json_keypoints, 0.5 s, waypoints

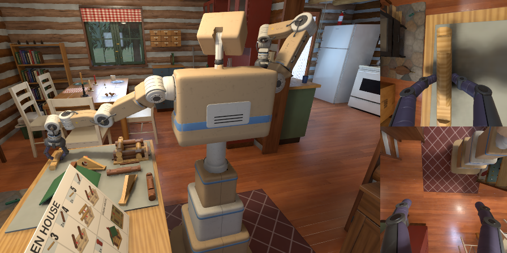R 283 -375 364, 0 0 -100, 0 100 0, 126, tips 0 -74 146, 0 74 147. L 256 827 29, 24 24 -94, 11 -97 -22, 25, tips 0 22 145, 0 -19 145. Base. Camera -867 344 635, 89 -21 -40, -24 -97 -1
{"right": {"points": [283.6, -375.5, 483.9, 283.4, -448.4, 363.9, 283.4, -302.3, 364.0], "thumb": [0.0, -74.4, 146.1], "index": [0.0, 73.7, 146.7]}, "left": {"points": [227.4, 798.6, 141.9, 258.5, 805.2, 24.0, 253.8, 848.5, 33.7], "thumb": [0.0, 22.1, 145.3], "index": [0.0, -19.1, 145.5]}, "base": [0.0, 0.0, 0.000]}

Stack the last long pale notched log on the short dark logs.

{"right": {"points": [283.9, -376.2, 492.6, 283.8, -448.9, 372.4, 283.7, -302.8, 372.7], "index": [0.0, 73.6, 146.8]}, "left": {"points": [227.5, 799.1, 150.4, 257.7, 813.4, 34.2, 254.6, 841.5, 40.5], "thumb": [0.0, -1.0, 135.3], "index": [0.0, 11.9, 130.2]}, "base": [0.0, 0.2, 0.000]}
